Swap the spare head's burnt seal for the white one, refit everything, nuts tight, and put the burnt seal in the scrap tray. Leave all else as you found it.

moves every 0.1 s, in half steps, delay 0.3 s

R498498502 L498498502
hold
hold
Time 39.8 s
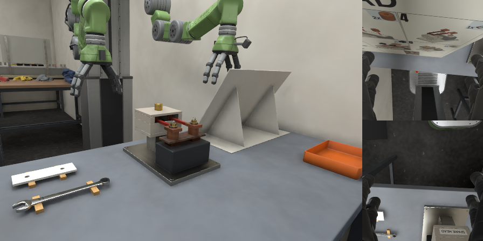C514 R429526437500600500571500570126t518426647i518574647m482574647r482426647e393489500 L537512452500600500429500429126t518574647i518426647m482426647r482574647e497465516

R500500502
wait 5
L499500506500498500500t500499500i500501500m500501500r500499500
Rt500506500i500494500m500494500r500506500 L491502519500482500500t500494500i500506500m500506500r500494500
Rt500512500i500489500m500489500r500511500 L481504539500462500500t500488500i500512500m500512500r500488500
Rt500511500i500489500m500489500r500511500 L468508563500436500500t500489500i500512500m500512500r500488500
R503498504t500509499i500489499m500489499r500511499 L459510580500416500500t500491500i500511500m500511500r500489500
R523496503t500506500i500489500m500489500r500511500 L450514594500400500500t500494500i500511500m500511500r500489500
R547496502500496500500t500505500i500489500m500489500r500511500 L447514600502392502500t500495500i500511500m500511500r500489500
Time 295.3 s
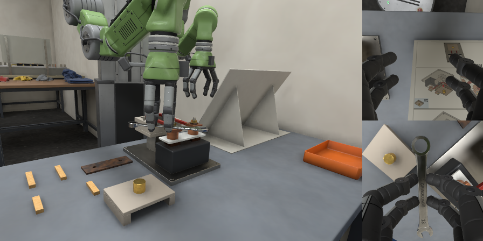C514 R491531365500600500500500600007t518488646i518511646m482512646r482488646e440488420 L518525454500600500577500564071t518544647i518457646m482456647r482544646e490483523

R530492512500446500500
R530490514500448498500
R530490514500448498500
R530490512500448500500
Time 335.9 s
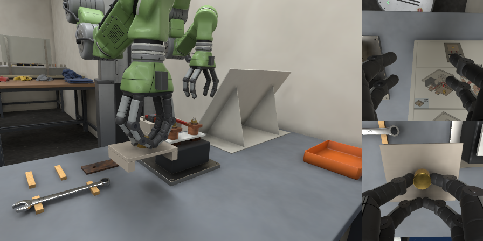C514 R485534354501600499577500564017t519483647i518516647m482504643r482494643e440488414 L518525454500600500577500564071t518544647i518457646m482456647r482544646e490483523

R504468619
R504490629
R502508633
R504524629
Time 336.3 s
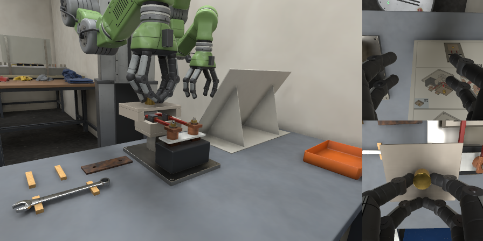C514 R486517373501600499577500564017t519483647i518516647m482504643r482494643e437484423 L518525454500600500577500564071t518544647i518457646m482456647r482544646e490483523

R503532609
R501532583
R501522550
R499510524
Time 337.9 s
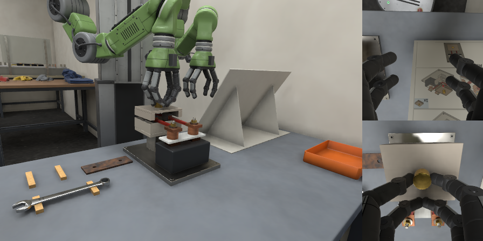C514 R487527408500600500576500565017t519483646i518517647m482504643r482494643e424491444 L518525454500600500577500564071t518544647i518457646m482456647r482544646e490483523

R500512502
R500510500
R498502500
hold
hold
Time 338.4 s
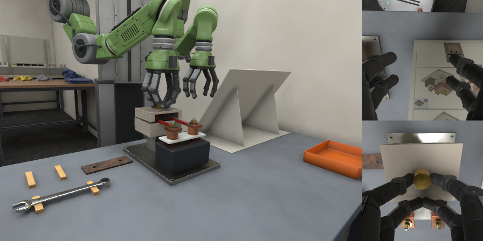C514 R487529408500600500576500565017t519483646i518516647m482504643r482494643e424492444 L518525454500600500577500564071t518544647i518457646m482456647r482544646e490483523

hold
hold
R498500502
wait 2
R496502503t500517493i500476490m500486493r500514493
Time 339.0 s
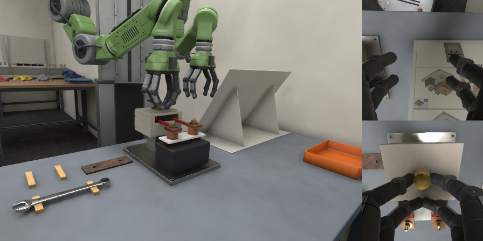C514 R487529408500600500576500565017t519483647i518516647m482504643r482494643e424492444 L518525454500600500577500564071t518544647i518457646m482456647r482544646e490483523

Rt500506498i500491497m500495498r500505498
Rt500499500i500501500m500501500r500499500
Rt500499500i500501500m500501500r500499500
Rt500498500i500501500m500501500r500498500
Rt500498500i500502500m500502500r500498500
Rt500494500i500505500m500508501r500492501
Rt500494500i500507499m500514502r500487502
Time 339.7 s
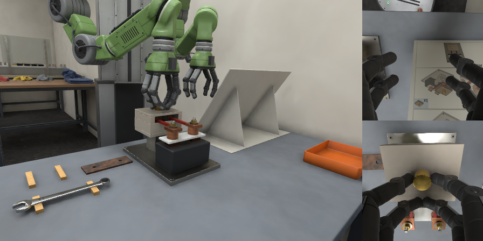C514 R487530408500600500576500565021t519481647i518519647m482507644r482492643e423492444 L518525454500600500577500564071t518544647i518457646m482456647r482544646e490483523

R500498500i500505499m500515502r500487502
Rt500499500m500511502r500490502
hold
Rm500503501r500497501
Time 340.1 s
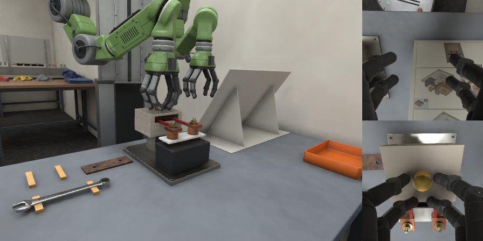C514 R486530408500600500576500565032t519475647i518524647m482516645r482483645e423493444 L518525454500600500577500564071t518544647i518457646m482456647r482544646e490483523

R498498500
R498484500
R498470502m500501500
R500462502
R500466502
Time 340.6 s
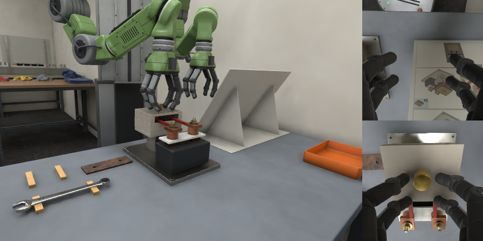C514 R487529408500600500576500565034t519475647i518525646m482524647r482476646e423492444 L518525454500600500577500564071t518544647i518457646m482456647r482544646e490483523

R500478500
hold
hold
hold
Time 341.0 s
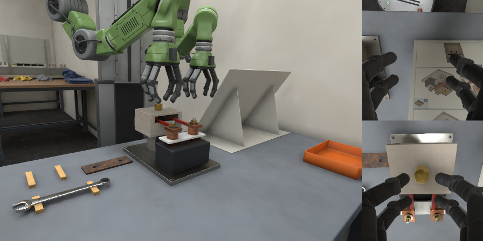C514 R487523408500600500576500565034t519475647i518525646m482525647r482476646e424488443 L518525454500600500577500564071t518544647i518457646m482456647r482544646e490483523

hold
Rr500499500
Rt500493502i500507502m500507502r500492502
Rt500480503i500523504m500523504r500477504
Rt500464502i500538502m500536502r500461502
Rt500462499i500538499m500541498r500460499
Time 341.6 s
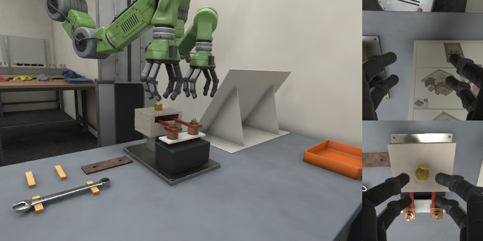C514 R487522408500600500576500565034t519475647i518525646m482525647r482475646e424487443 L518525454500600500577500564071t518544647i518457646m482456647r482544646e490483523

Rt499471497i500529496m500530496r500471496
hold
Rt500493498
hold
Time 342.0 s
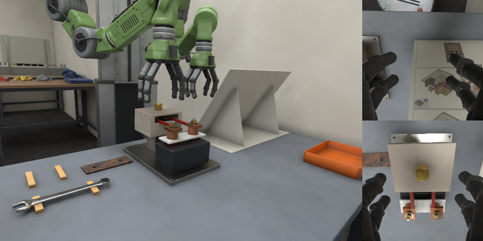C514 R487522408500600500576500565111t519436649i518564649m482564649r482435649e424487443 L518525454500600500577500564071t518544647i518457646m482456647r482544646e490483523

hold
R483496490500482500500t500506500i500498500m500497500r500503500
R464492477500462500500t500512500i500492500m500492500r500508500
R444488461500438500500t500512500i500488500m500489500r500512500
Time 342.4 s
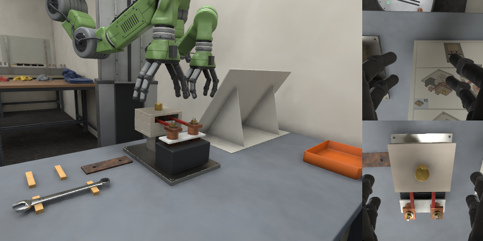C514 R487522408500600500576500565126t519426647i518574647m482574647r482427647e424487443 L518525454500600500577500564071t518544647i518457646m482456647r482544646e490483523

R428488447500418500500t500509500i500489500m500489500r500511500
R415498439500402500500t500506500i500490500m500489500r500511500
R410518436498398500500t500505500i500489500m500489500r500511500
R419552443498408500500t500505500i500489500m500489500r500511500
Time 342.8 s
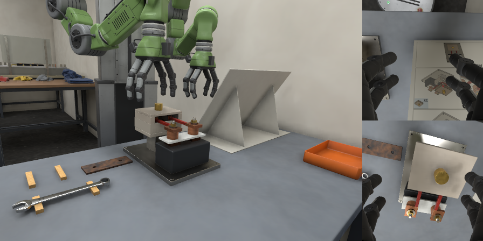C514 R479520402500600500552500586110t519438647i518564647m482564647r482437647e421485444 L518525454500600500577500564071t518544647i518457646m482456647r482544646e490483523

R433584453498422502500t500506500i500490500m500489500r500511500
R446604461498436502500t500507499i500489497m500489497r500511495
R453608464496444501500t500508499i500489493m500489493r500511491
R457608468496450501500t500508500i500488488m500488487r500512486
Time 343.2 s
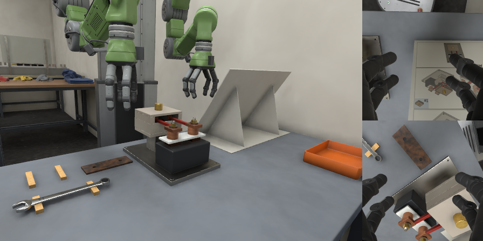C514 R462527390501600501486499599091t519444647i518551647m482551647r482449647e415482447 L518525454500600500577500564071t518544647i518457646m482456647r482544646e490483523

R460602471498454500500t500508496i500489486m500490486r500506492
R469580478498464500500t500509493i500496493m500496493r500504493
R478556485498474498500t500509490i500497495m500497496r500503496
R489528493498486498500t500507492m500499498
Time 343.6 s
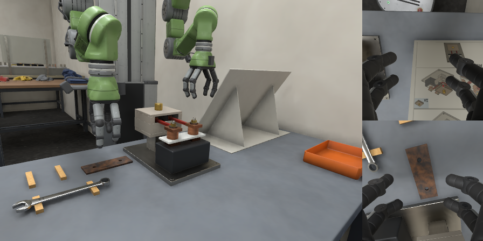C514 R452549382500600501449499586066t519454646i518536638m482536638r482465636e414488449 L518525454500600500577500564071t518544647i518457646m482456647r482544646e490483523

R496510499498496500500t500503494
Rt500502495e498470502
Rt500503496e500470502
Rt500503500i500497499m500497499r500503499e498472502
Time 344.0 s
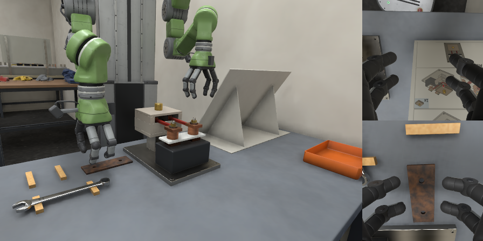C514 R448559379500600501436500577050t519465636i518532631m482531631r482469631e414491448 L518525454500600500577500564071t518544647i518457646m482456647r482544646e490483523

Rt500504502i500493498m500492498r500507498e498480502
Rt500501498i500501500m500501500r500499500e498482502
Rt500502497i500498500m500498500r500502500e498482502
R500502500t500499497i500504501m500505501r500496501
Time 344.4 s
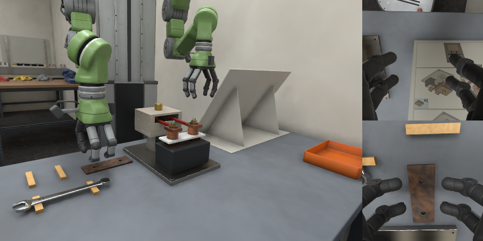C514 R448559379500600500436500577046t519468633i518530630m482530630r482470630e414490448 L518525454500600500577500564071t518544647i518457646m482456647r482544646e490483523

R500520500500498500500m500503501
R502538500
R502542502
R500534502
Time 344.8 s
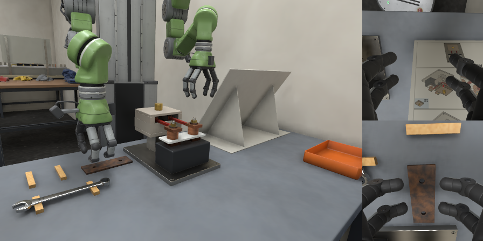C514 R448560379500600500436500577044t519469630i518529630m482529630r482471630e414490448 L518525454500600500577500564071t518544647i518457646m482456647r482544646e490483523

R498518500
R498506500
hold
hold
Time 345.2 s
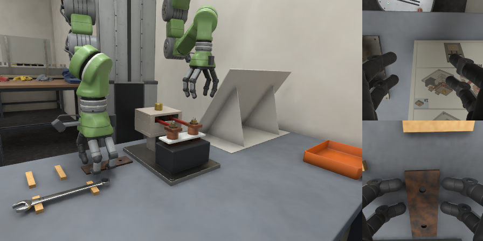C514 R449567379500600500435500576046t519469630i518531631m482531631r482469631e415492447 L518525454500600500577500564071t518544647i518457646m482456647r482544646e490483523

hold
hold
R502498500
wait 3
Rt500504500i500495500m500495500r500505500
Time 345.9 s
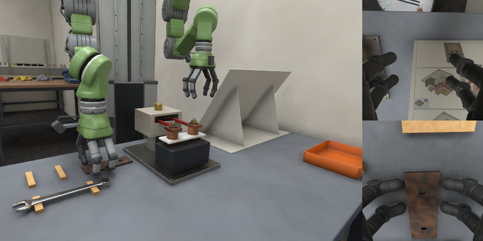C514 R449568379500600500435500576046t519469630i518531631m482531631r482469631e415492447 L518525454500600500577500564071t518544647i518457646m482456647r482544646e490483523

hold
Rt500505500i500495500m500495500r500505500
Rt500505500i500495500m500495500r500505500
Rt500499500i500499500m500499500r500501500
Rt500501499i500496499m500496499r500503499
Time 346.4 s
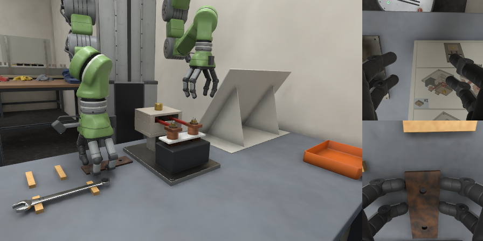C514 R449568379500600500435500576039t519472630i518527631m482528631r482473630e415492447 L518525454500600500577500564071t518544647i518457646m482456647r482544646e490483523

Rt500502499i500494498m500494498r500505498
Rt500503499i500495498
R498496502
R498488502i500494498m500494498r500507498
R500480500r500507497
R502476498
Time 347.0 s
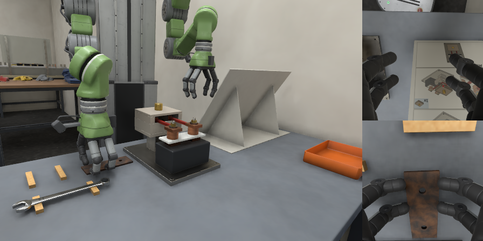C514 R449567379500600500435500576037t519473630i518526631m482526631r482474631e415492447 L518525454500600500577500564071t518544647i518457646m482456647r482544646e490483523

R507476493500502500500
R512478488500506500500
R525476474500514500500
R542474454500526500500
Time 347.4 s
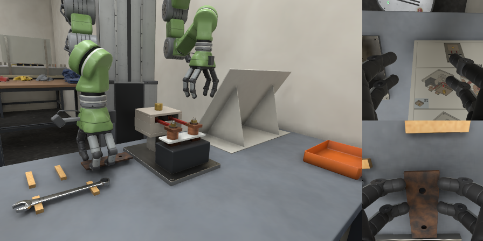C514 R449563379500600500436500576037t519473631i518526631m482526631r482474631e415491447 L518525454500600500577500564071t518544647i518457646m482456647r482544646e490483523

R560474435500536500500
R570480426500542500500
R574486421500544500500
R576488419500544498500
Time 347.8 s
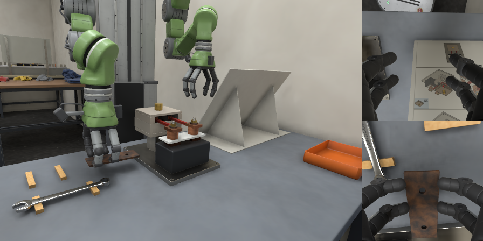C514 R455559372500600500447500584037t519473631i518526631m482526631r482474631e418490441 L518525454500600500577500564071t518544647i518457646m482456647r482544646e490483523

R574488419498544498500
R574488421498544498500
R572488423498544498500
R572486423498544498500
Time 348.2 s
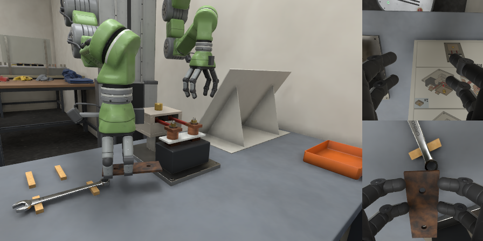C514 R471556355500600501475499597037t519473631i518526631m482526631r482474631e430488423 L518525454500600500577500564071t518544647i518457646m482456647r482544646e490483523

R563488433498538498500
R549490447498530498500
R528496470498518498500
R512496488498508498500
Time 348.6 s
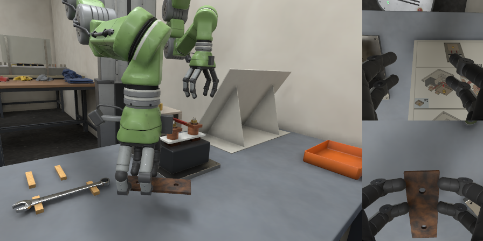C514 R486554339499600501506499600037t519473630i518526631m482526631r482474631e443479405 L518525454500600500577500564071t518544647i518457646m482456647r482544646e490483523

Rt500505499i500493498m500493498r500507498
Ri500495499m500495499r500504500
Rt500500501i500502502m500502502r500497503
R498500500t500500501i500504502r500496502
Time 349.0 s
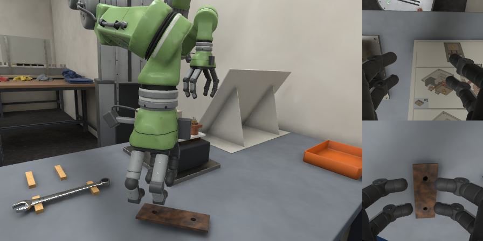C514 R492554334499600500518500598030t519475630i518521629m482522629r482480628e450470395 L518525454500600500577500564071t518544647i518457646m482456647r482544646e490483523

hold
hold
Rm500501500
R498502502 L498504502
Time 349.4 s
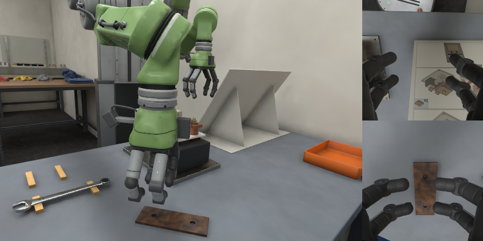C514 R492554334500600500518500598029t519477630i518522630m482522631r482478630e450471396 L518525454500600500577500564071t518544647i518457646m482456647r482544646e490483523

R498516502e502516498 L498516502e500518498
R498530502e500532498 L498530502e500534498
R498538502e500542500 L498538502e500540498
R500528500e500532500 L500530500e500532498
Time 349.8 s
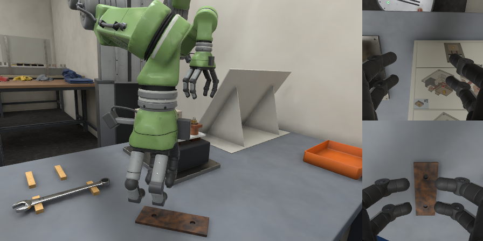C514 R492554334500600500518500598030t519477630i518523631m482523631r482477630e450471396 L518526454500600500577500564071t518544647i518457646m482456647r482544646e490483523

hold
L498502502
hold
hold
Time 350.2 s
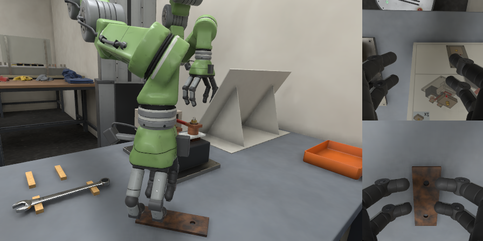C514 R492561333500600500518500598030t519477630i518523631m482523631r482477630e450478396 L518533454500600500577500564071t518544647i518457646m482456647r482544646e490490523

R498500502
Rt500497500i500503500m500503500r500497500
R506504503500502500500t500492500i500508500m500508500r500492500
R513510504t500492500i500508500m500508500r500492500
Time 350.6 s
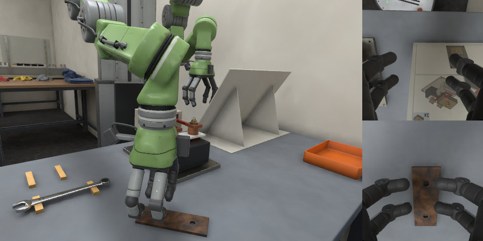C514 R492561334500600500518500598030t519477630i518523631m482523631r482477630e450478396 L518532454500600500577500564071t518544647i518457646m482456647r482544646e490490523

R515512506500502500500t500494501
R513512504t500498500
R509510505500502500500
R506510503
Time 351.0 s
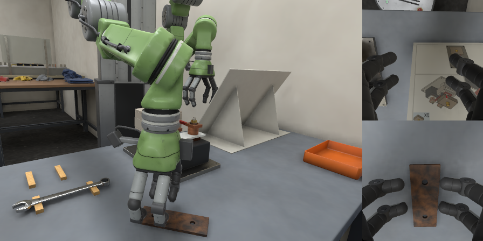C514 R493563334500600500519500598044t519470630i518530631m482530631r482470631e451477395 L518532454500600500577500564071t518544647i518457646m482456647r482544646e490490523

R502510502
R500510502
R498510502
R498510502
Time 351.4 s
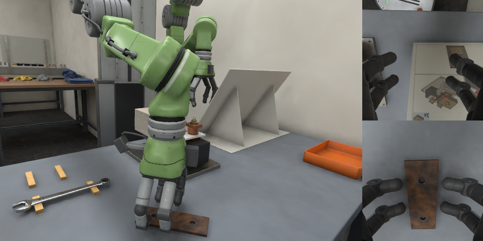C514 R495565334499600500520500598046t519469630i518531631m482531631r482469630e454475393 L518532454500600500577500564071t518544647i518457646m482456647r482544646e490490523

hold
hold
hold
R498498502
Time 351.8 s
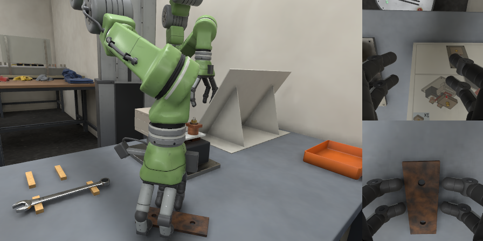C514 R496568334500600500520500598046t519469630i518531631m482531631r482469630e455473392 L518532454500600500577500564071t518544647i518457646m482456647r482544646e490490523

hold
Rt500504500i500495500m500495500r500505500
hold
Rt500505500i500495500m500495500r500505500
Rt500505500i500495500m500495500r500505500
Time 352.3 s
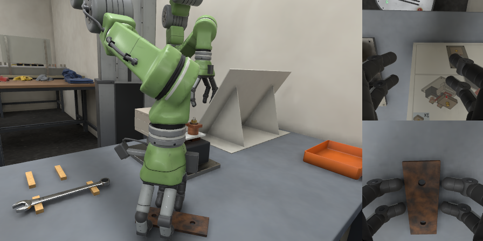C514 R496568334500600500520500598046t519469630i518531631m482531631r482469630e455473392 L518532454500600500577500564071t518544647i518457646m482456647r482544646e490490523

Rt500501500i500498499m500497499r500502499
Rt500502499i500494498m500494498r500505498
R498496502m500494497
R498486502m500495498
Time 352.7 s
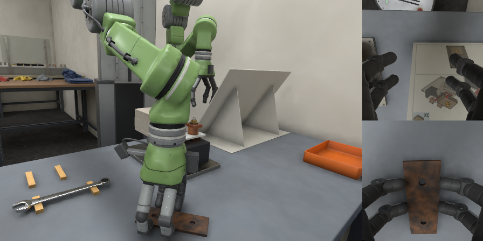C514 R496568334500600500520500598038t519473631i518527631m482527631r482473631e455473391 L518532454500600500577500564071t518544647i518457646m482456647r482544646e490490523

R498478502t500503498
R496474503m500495498r500506498
R496468503
R494462501i500494498 L498500502
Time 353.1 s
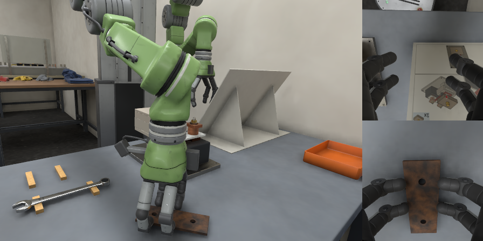C514 R496566334500600500520500598037t519473631i518526630m482526630r482473630e455473392 L518533454500600500577500564071t518544647i518457646m482456647r482544646e490490523

R494458497500498500500
R491454495500496500500
R494462497
R496480501
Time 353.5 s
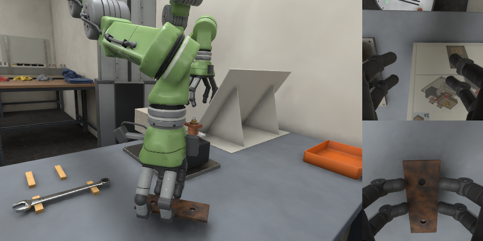C514 R495560334500600500519500598037t519473630i518526630m482526631r482473630e452476395 L518533454500600500577500564071t518544647i518457646m482456647r482544646e490490523

hold
hold
hold
B501500502
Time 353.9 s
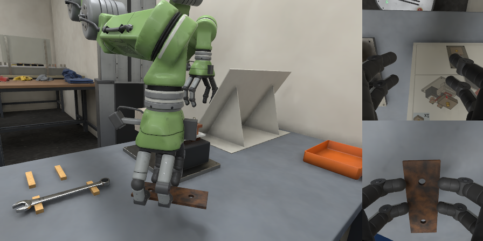C514 R494554333500600500518500598037t519473630i518526630m482526631r482473630e451476396 L518533454500600500577500564071t518544647i518457646m482456647r482544646e490490523

B502500510
B505499521
B508498532
B511498543
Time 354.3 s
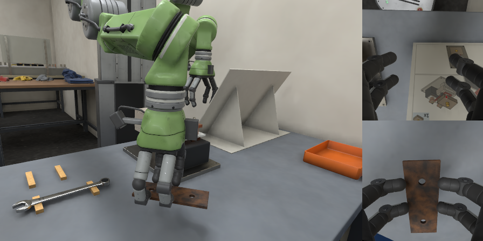C514 R495554333500600500517500598037t519473630i518526630m482526631r482473630e451476396 L518533454500600500576500564071t518544647i518457646m482456647r482544646e490490523

B512499553
B514498561
B516498568
B519498575
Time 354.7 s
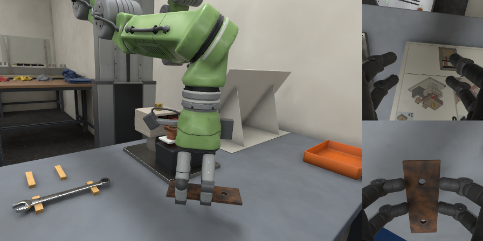C514 R512554335500600500507500600037t519473630i518526630m482526631r482473630e460476393 L522533458500600500570500572071t518544647i518457646m482456647r482544646e488490523

B519498579
B520498582
B520498584
B520498584
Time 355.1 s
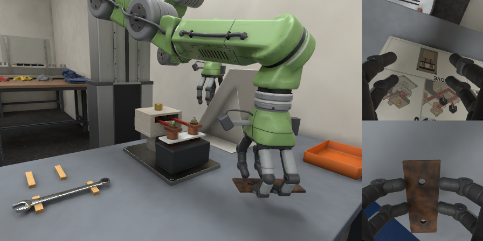C514 R544554345500600500487500599037t519473630i518526630m482526631r482473630e481476391 L530532467500600500554500584071t518544647i518457646m482456647r482544646e484490524

B519497582
B519498578
B518498573
B516498566
